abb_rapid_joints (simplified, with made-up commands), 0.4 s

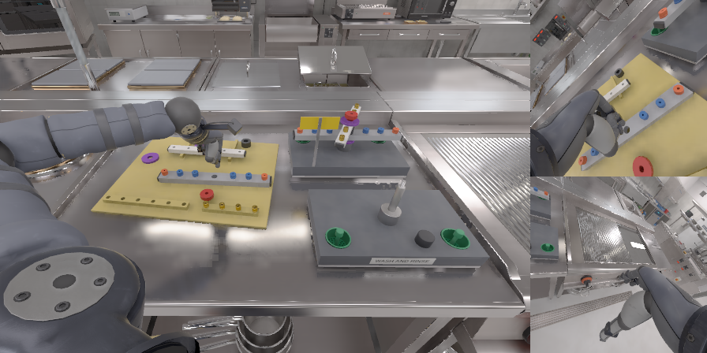R joints 126 69 -81 109 -88 98 -140, 459 -329 350, 0 0 -100, 100 0 0, 96, tips 15 -12 123, 21 106 124, 4 106 125, -13 107 122, -28 104 102. L joints 67 96 -71 110 61 -62 56, 458 539 71, 0 0 -100, -84 -54 0, 0, tips 21 -44 80, 17 -48 125, 6 -44 75, -10 -40 66, -23 -38 59. Torso joints 679. Base. Head 41 39. Camera 115 56 501, 58 51 -64, 66 -75 0
T_ROB_R: MoveAbsJ [125.9,68.7,-81.1,108.5,-87.8,97.6,-140.1], v10, fine, tool0;
T_ROB_R: g_MoveTo 96.0;
T_ROB_R: Set_thumb [14.9,-12.0,123.1];
T_ROB_R: Set_index [21.1,105.6,124.2];
T_ROB_R: Set_middle [3.9,106.3,125.3];
T_ROB_R: Set_ring [-12.6,106.7,121.6];
T_ROB_R: Set_little [-28.1,104.4,102.2];
T_ROB_L: MoveAbsJ [67.0,96.0,-71.2,110.5,60.6,-62.3,56.4], v10, fine, tool0;
T_ROB_L: g_MoveTo 0.0;
T_ROB_L: Set_thumb [21.2,-43.8,80.3];
T_ROB_L: Set_index [17.1,-48.1,124.6];
T_ROB_L: Set_middle [5.9,-43.7,74.6];
T_ROB_L: Set_ring [-10.0,-39.8,65.9];
T_ROB_L: Set_little [-22.6,-38.4,59.4];
Set_torso [678.8];
Set_base [0.0,0.0,0.0];
Set_head [41.4,39.5];

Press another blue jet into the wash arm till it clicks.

T_ROB_R: MoveAbsJ [126.0,68.6,-81.1,108.3,-87.8,97.6,-140.2], v10, fine, tool0;
T_ROB_L: MoveAbsJ [67.3,104.2,-76.8,107.9,65.4,-52.3,48.5], v200, fine, tool0;
T_ROB_L: Set_thumb [21.6,-44.3,80.6];
T_ROB_L: Set_index [17.4,-48.3,124.7];
T_ROB_L: Set_middle [5.8,-43.4,74.8];
T_ROB_L: Set_ring [-10.0,-39.5,66.5];
T_ROB_L: Set_little [-22.6,-38.4,59.3];
Set_torso [677.7];
